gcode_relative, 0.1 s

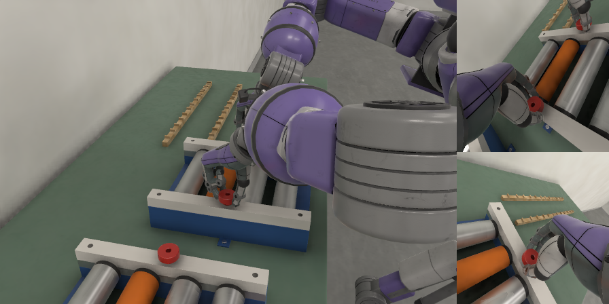R 474 -121 902, 0 0 -100, 57 -82 0, 26, tips 14 25 124, 24 66 125, 6 66 124, -10 43 56. L 476 108 901, 0 1 -100, -84 54 1, 26, tips 15 -26 124, 24 -67 125, 6 -67 125, -10 -44 55. Base. Camera 357 684 1345, 17 -84 -51, -98 -21 1

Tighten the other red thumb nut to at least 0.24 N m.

T1 G91 G1 X0.0 Y0.0 Z0.0 A0.3 B-0.1 C-6.9 S11.5
T2 G91 G1 X-0.2 Y0.3 Z-0.3 A0.0 B0.4 C-7.1 S10.9
